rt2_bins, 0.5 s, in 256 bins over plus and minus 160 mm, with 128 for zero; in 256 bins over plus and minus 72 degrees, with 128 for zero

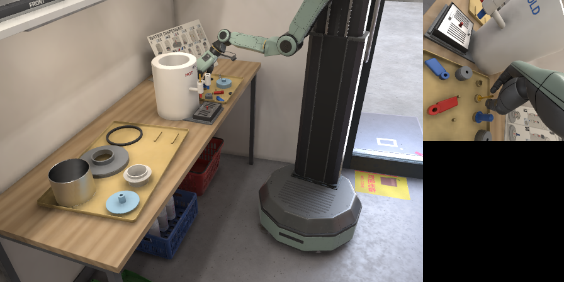R 157 -610 873, -10 -33 -94, 94 -34 1, 8, tips 20 36 149, 21 76 150, 8 52 89, -13 49 79. Base. Camera 1676 371 1683, -71 -44 -55, -50 86 -4

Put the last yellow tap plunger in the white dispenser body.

0 128 128 128 128 128 128 255 127 136 128 129 119 128 128 128 128 128 128 128 128 128 128
